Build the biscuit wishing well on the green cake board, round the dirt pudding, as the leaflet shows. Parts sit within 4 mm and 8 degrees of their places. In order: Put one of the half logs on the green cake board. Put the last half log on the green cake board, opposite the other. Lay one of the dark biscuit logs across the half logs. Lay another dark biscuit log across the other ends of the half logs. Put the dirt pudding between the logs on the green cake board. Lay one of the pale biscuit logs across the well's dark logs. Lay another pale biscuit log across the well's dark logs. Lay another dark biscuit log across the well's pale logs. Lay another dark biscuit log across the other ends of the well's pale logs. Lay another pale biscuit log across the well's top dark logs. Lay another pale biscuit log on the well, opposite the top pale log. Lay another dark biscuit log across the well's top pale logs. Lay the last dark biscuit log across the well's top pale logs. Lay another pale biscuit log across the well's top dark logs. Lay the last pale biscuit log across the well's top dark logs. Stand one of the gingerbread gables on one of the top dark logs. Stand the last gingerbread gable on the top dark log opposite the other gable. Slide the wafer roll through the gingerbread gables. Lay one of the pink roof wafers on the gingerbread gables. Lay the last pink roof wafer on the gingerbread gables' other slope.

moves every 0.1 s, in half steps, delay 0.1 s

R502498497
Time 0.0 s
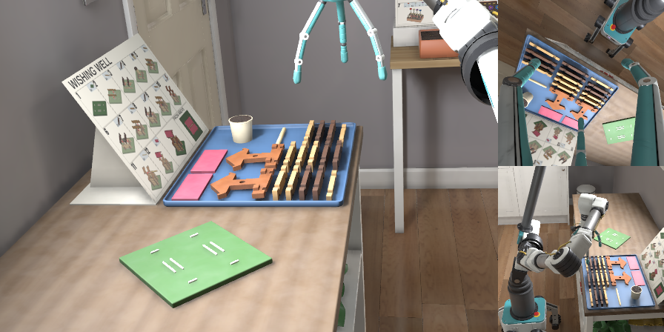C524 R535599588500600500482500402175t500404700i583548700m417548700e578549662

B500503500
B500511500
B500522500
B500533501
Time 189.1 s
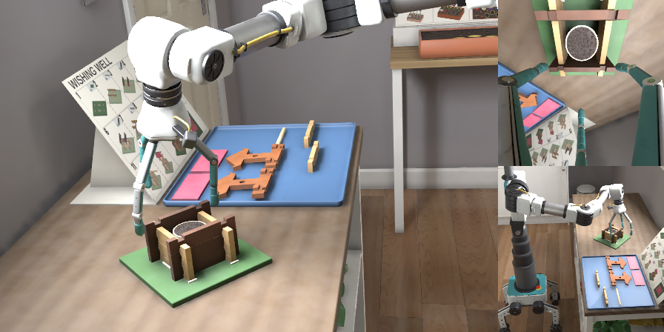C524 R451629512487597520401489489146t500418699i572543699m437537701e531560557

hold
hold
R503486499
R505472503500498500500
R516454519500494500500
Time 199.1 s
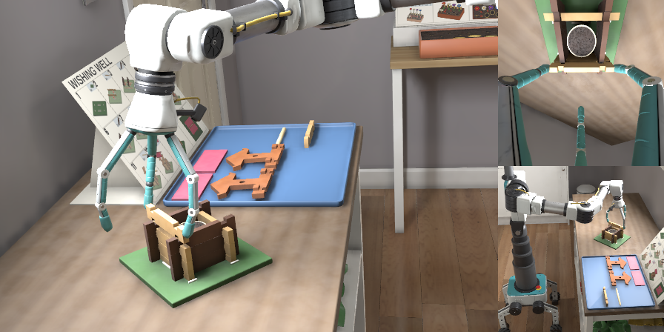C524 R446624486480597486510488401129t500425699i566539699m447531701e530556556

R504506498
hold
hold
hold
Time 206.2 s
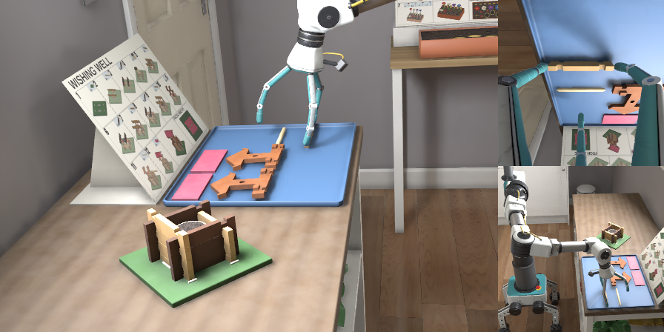C524 R509642632475597505437487424148t500420699i570541699m430540699e617552615

Rt500510500i492495500m508495500
Rt500513500i489494500m511493500
Rt500503501i497497501m503499501
Rt500505502i491490503m504498502
Rt500507502i489488503m506497502
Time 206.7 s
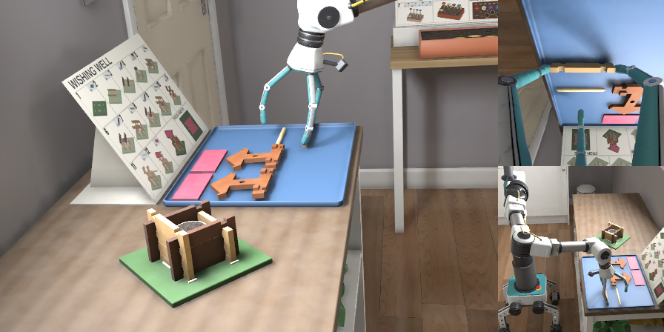C524 R509642632475597505437487424135t500426699i566542699m440535699e617553615

Ri489490502
Rt500511501i489489501m505497500
Ri490489501
Ri490488501
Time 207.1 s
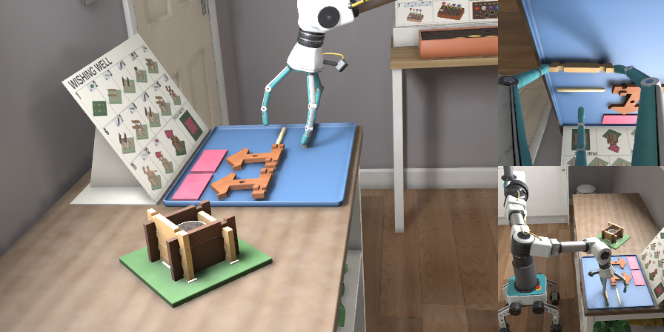C524 R509642632475597505437487424130t500425700i564540700m446532701e617552615

hold
hold
R500484496
R499468490i491486502
R492448471502496501500e499486502
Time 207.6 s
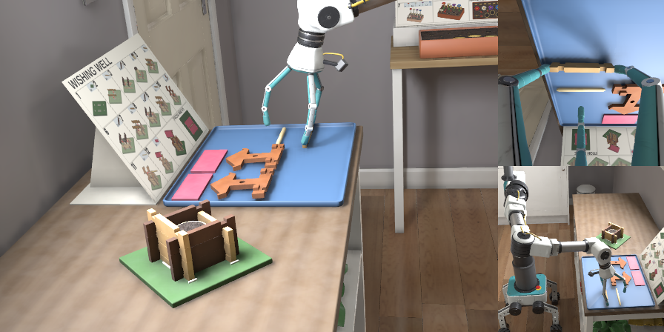C524 R509642632475597505437487424128t500426700i565541699m447531701e617552615

R484438446500492500500
R470440416500486500500
R464450391500482500500
R456464377500478500500
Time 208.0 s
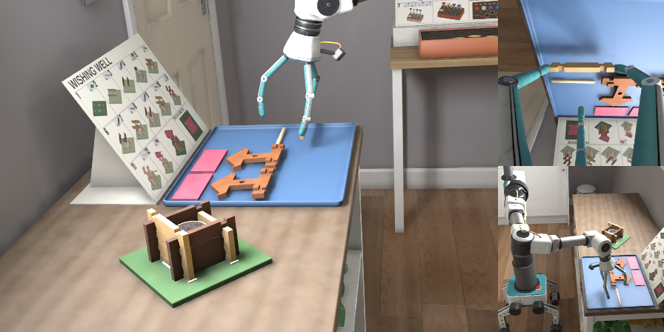C524 R507635627474597504439487422129t500426700i566540700m447531701e617550615

R456472370500478500500
R455478367500476500500
R455480367500476500500
R455482367500476500500
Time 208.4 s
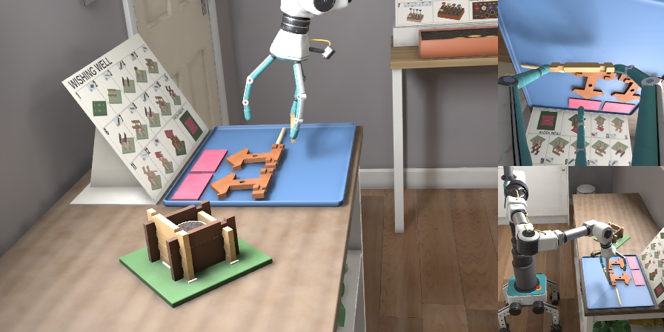C524 R499629605474597501450487415129t500426700i566540700m447531701e609552615

R455480367498478499500e430504488
R455480367498478499500
R455480367500476500500
R456482365500476500500
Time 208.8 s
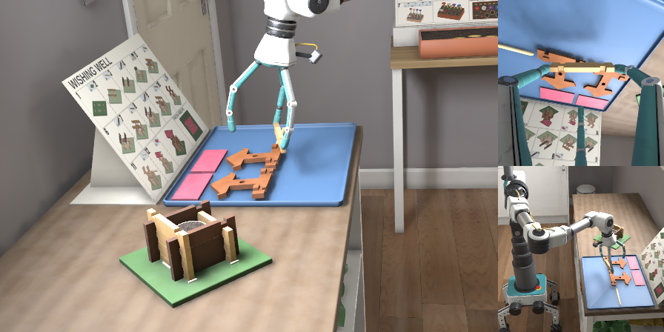C524 R491626583474597497461487409129t500426700i566540700m447531701e597553613

R456480365499476502500
R456480365499478502500
R458480366499478502500e411502462
R458480366500478500500
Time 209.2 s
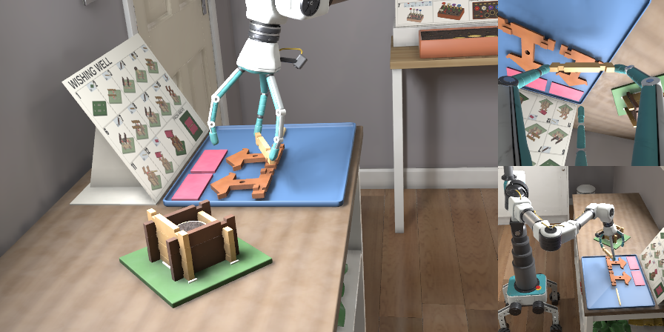C524 R484623561475597494474487404129t500426700i566540700m447531701e583555608

R457480368500476500500
R456480365500476500500
R456480365500476500500
R456480365500478500500
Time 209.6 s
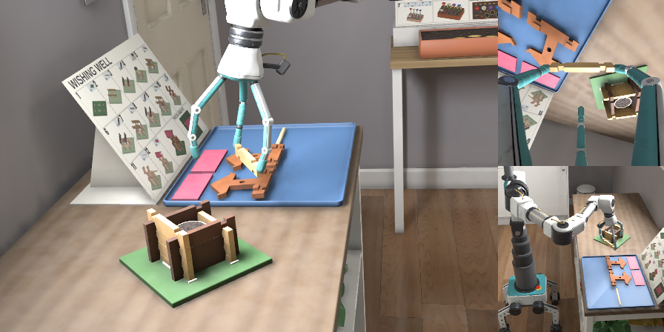C524 R476621539476597491487487402129t500426700i566540700m447531701e567555600

R458480366500478500500e413494428
R458482366500478500500e416492423
R458488369499478502500e419496418
R463500381499480502500e433502426
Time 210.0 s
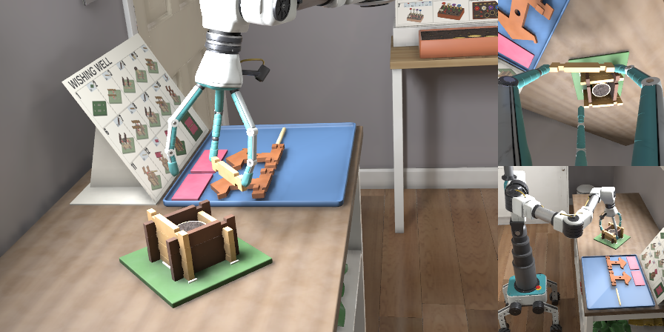C524 R469618517478597488499487401129t500426700i566540700m447531701e552554588

R470512400499482502500
R481520432
R491522461
R498516485500496500500
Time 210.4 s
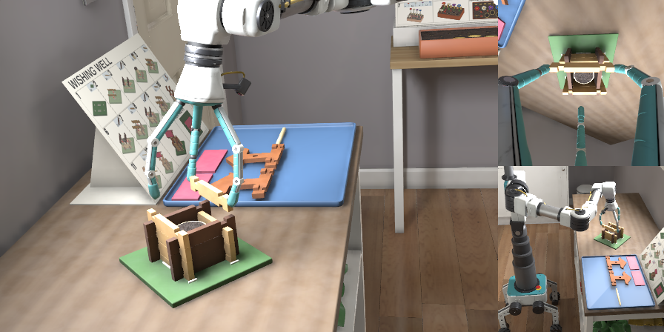C524 R463619500479597485510487401129t500426700i566540700m447531701e542555576

hold
hold
hold
R502498497
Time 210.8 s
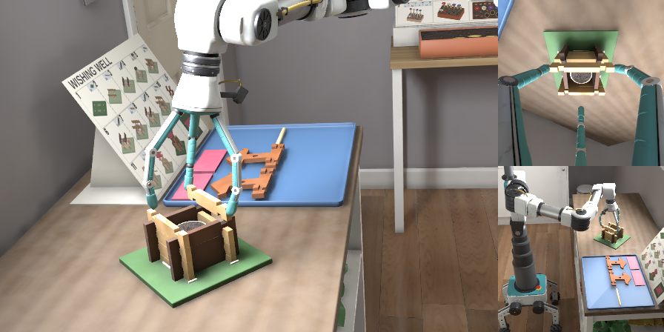C524 R462621498480597485511487402129t500426700i566540700m447531701e541556575

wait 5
R501502498503502499500
R498506499
R498512499
R501512498
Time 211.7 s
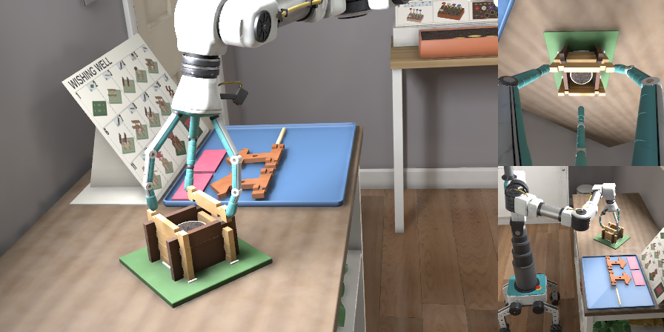C524 R462622498480597486510488401129t500426700i566540700m447531701e540556574

R502512497
R502510497
R501508498
hold
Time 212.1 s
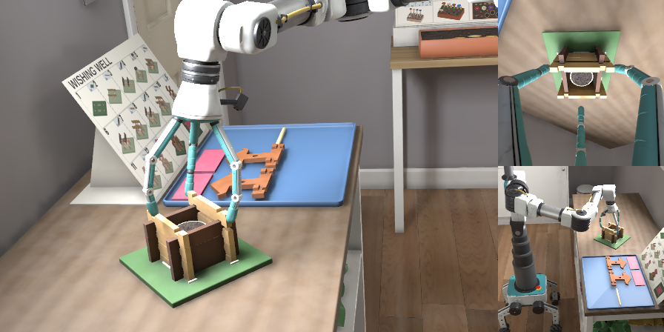C524 R462625498480597486510488401129t500426700i566540700m447531701e540557574

hold
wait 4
R502498497
R502498497501500498500
hold
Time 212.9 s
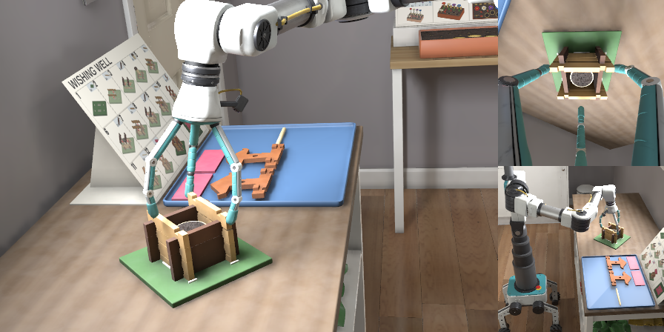C524 R462625498480597486510488401129t500426700i566540700m447531701e540558574

hold
hold
R503500499
R501502498
R501504498
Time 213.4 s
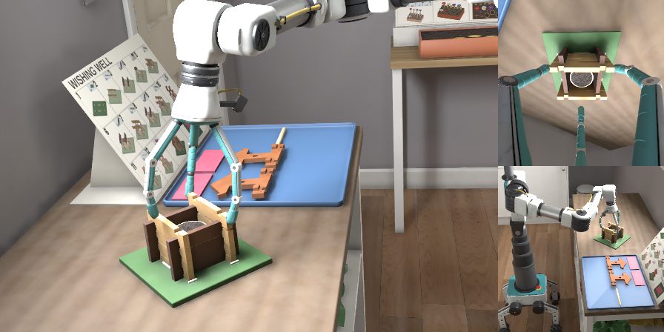C524 R462625498480597486510488401129t500426700i566540700m447531701e540557574

R502504497t500507501i492490501
Rt500502500i497496501
Rt500499500i501500500
Rt500499500i501501500m499501500
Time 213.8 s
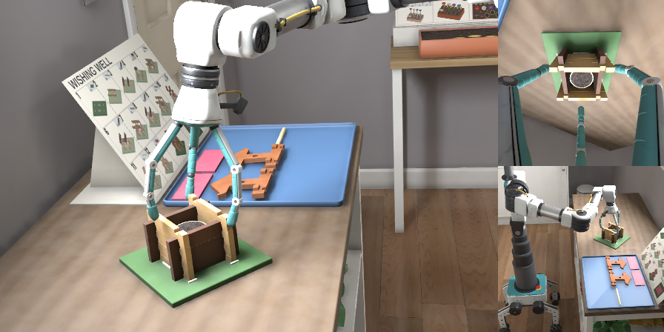C524 R462626498481597486510488401130t500425699i566540699m447531701e540558574

Rt500499500i502501500m498501500
Rt500498500i502501500m497502500
Rt500495500i505502500m492504500
Rt500493500i506502500m484509499
Rt500496500i504501500
Ri500499500m492505499
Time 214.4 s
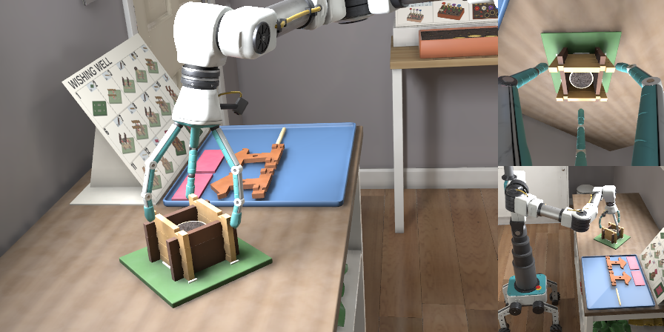C524 R462626498481597486510488401146t500418699i573543699m437537701e540558574

Ri498498500m497502499
hold
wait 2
R502486501500502500500
R505474508501506498500
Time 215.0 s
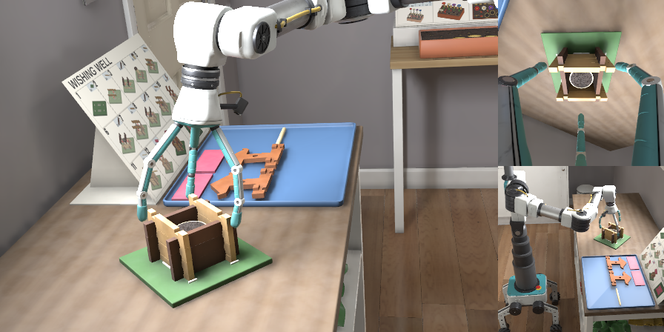C524 R462626498481597486510488401153t500417699i572542699m428542700e540558574

R507468519502516497500
R513470532504526493500t500503500i498498500m502498500
R518478544505536489500t500509500i493495500m507496500
R520486552506542487500t500513500i490494500m510494500
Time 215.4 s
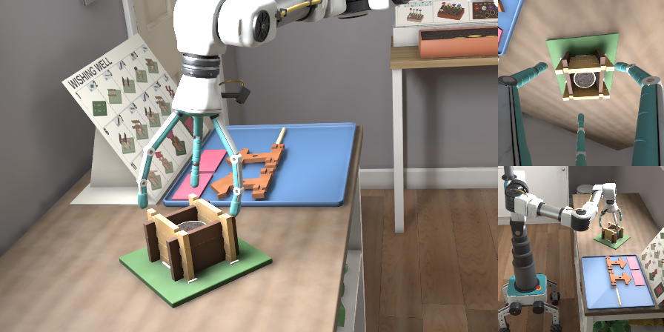C524 R463622502482598489501489401149t500419699i570540699m430540700e541556575

R520494555505546484500t500513500i489494500m510494500
R520500555505546484500t500513500i489494500m510494500
R520504555505546484500t500513500i489494500m510494500e509492512
R519508556507546485500t500512500i489494500m511494500e509490512
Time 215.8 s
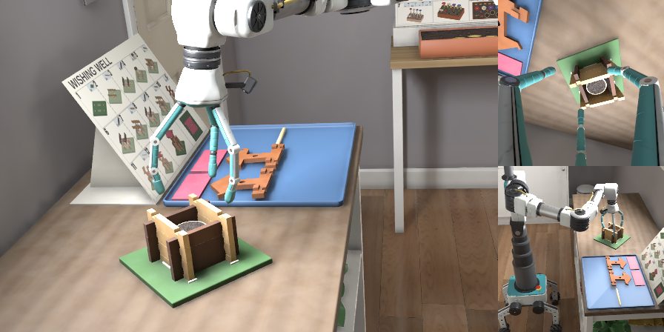C524 R467622511488599495475493404115t500438699i556532699m443533699e542555577

R521508557508548484500t500512500i489494500m511494500
R519508556508548484500t500512500i489494500m511494500
R519508556505546484500t500512500i490494500m510494500
R518510555507546485500t500512500i490494500m510494500
